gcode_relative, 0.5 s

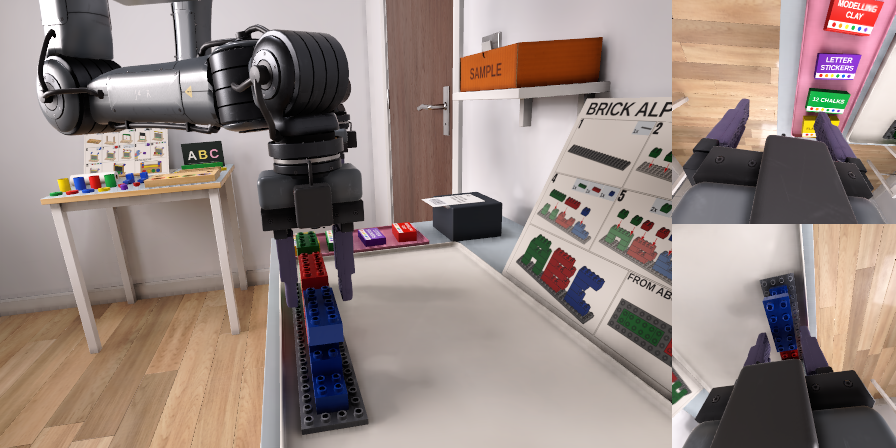R 292 -424 879, 0 0 -100, -99 -13 0, 44. L 320 140 881, 0 0 -100, 0 -100 0, 94. Base. Camera 323 -821 1062, -2 96 -28, 100 0 -7

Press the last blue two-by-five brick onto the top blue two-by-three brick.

T1 G91 G1 X-30.7 Y-63.1 Z45.0 A-0.1 B-0.1 C0.0 S93.5
